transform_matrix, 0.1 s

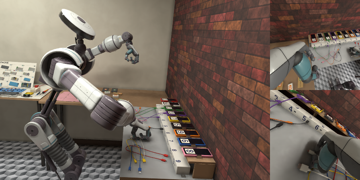R 552 -137 -1, 4 0 -100, 100 4 4, 6, tips 24 39 133, 26 77 135, 8 54 93. L 453 484 419, -34 -48 -81, -91 -6 42, 9, tips 24 -37 133, 26 -80 135, 9 -54 93. Base. Camera 435 -1366 707, 4 96 -28, 100 -2 6
right matrix: -0.038 0.998 0.041 0.552 0.999 0.038 0.003 -0.137 0.002 0.041 -0.999 -0.001; gripper: 0.006; thumb: 0.024 0.039 0.133; index: 0.026 0.077 0.135; middle: 0.008 0.054 0.093
left matrix: 0.248 -0.906 -0.342 0.453 -0.874 -0.058 -0.482 0.484 0.417 0.419 -0.807 0.419; gripper: 0.009; thumb: 0.024 -0.037 0.133; index: 0.026 -0.080 0.135; middle: 0.009 -0.054 0.093
base: 0.000 0.000 0.000

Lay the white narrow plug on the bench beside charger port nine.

right matrix: -0.038 0.998 0.041 0.551 0.999 0.038 0.003 -0.138 0.001 0.041 -0.999 0.000; gripper: 0.002; thumb: 0.024 0.044 0.133; index: 0.026 0.074 0.135; middle: 0.008 0.055 0.093
left matrix: 0.248 -0.906 -0.342 0.454 -0.874 -0.058 -0.482 0.484 0.417 0.419 -0.807 0.419; index: 0.025 -0.080 0.135
